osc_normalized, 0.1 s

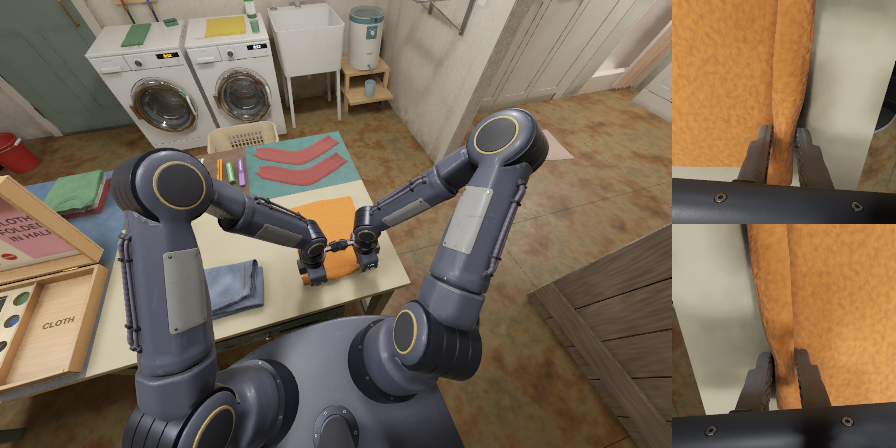R 334 -191 838, -5 0 -100, 100 1 -5, 21. L 331 -42 840, -5 0 -100, -100 0 5, 21. Base. Head -16 56. Camera 42 -21 1556, 54 -16 -83, -28 -96 0

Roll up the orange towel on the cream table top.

[0.005, -0.001, 0.001, 0.004, 0.009, -0.007, 0.61, 0.011, -0.002, 0.000, 0.000, 0.000, 0.000, 0.61, 0.000, 0.000, 0.000, 0.000, 0.000]
